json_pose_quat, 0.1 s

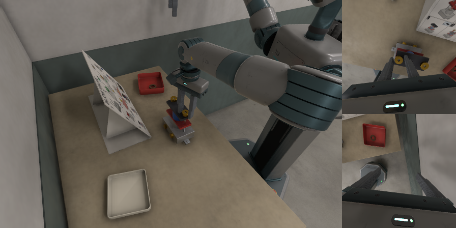R 522 -501 347, 0 0 -100, 0 -100 0, 128. L 557 108 158, 0 0 -100, 68 -74 0, 38. Base. Camera 705 638 694, -12 -70 -71, -99 15 2
{"right": {"position": [0.522, -0.501, 0.347], "rotation": [0.001, -1.000, 0.000, 0.001], "gripper": 0.128}, "left": {"position": [0.557, 0.108, 0.158], "rotation": [0.001, -0.932, -0.364, -0.001], "gripper": 0.038}, "base": [0.000, 0.000, 0.000]}

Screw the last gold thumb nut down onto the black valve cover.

{"right": {"position": [0.522, -0.501, 0.346]}, "left": {"position": [0.557, 0.109, 0.158], "rotation": [0.000, -0.803, -0.596, 0.000]}}
